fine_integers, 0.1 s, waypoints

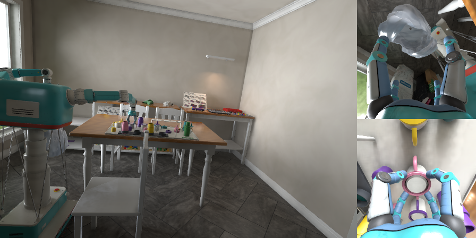R 482 -603 63, -1 0 -100, 72 -69 -1, 55, tips 0 -34 123, 34 0 123, 0 34 123, -34 0 123. L 398 135 247, 0 0 -100, 0 -100 0, 126, tips 0 73 123, 73 0 123, 0 -73 123, -73 0 123. Base. Camera -1403 -840 509, 98 -12 -19, -10 -99 12
48176,-60275,6254,-28863,-12301,92,5461,0,-3408,12262,3419,0,12258,0,3393,12255,-3376,0,12265,39756,13455,24715,-31416,-12,36,12610,0,7273,12312,7278,0,12309,0,-7277,12309,-7280,0,12308,0,0,0

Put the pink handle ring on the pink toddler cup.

48189,-60316,6334,-28863,-12301,91,3859,0,-1131,11381,212,0,10885,0,218,10885,-183,0,10821,39748,13418,24720,-31417,-11,20,12610,0,7273,12312,7278,0,12309,0,-7277,12309,-7280,0,12308,76,-7,12
